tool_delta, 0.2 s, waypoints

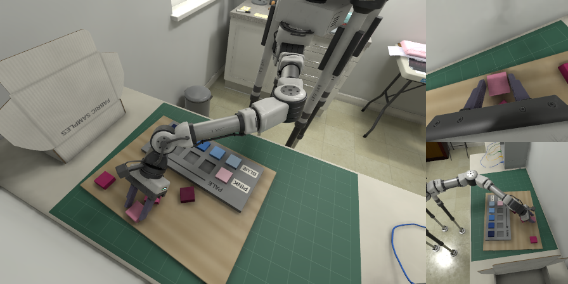R -187 551 205, -37 75 -54, -82 1 58, 50. Base. Camera 587, 4 76 64, 100 -6 0

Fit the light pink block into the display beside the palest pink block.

R500500500500500500483 B500500500
